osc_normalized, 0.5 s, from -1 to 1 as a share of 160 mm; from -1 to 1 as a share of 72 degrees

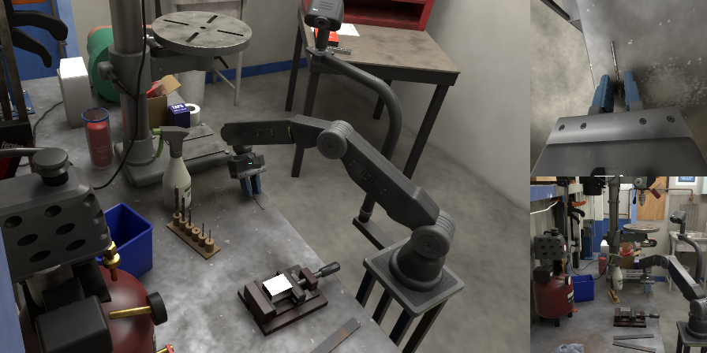R 232 -437 20, 0 55 -84, 100 1 0, 20. Camera 778 350 839, -47 -63 -62, -85 52 11

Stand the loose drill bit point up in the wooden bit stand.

[-0.003, 0.001, -0.002, 0.000, 0.000, 0.000, 1.00]
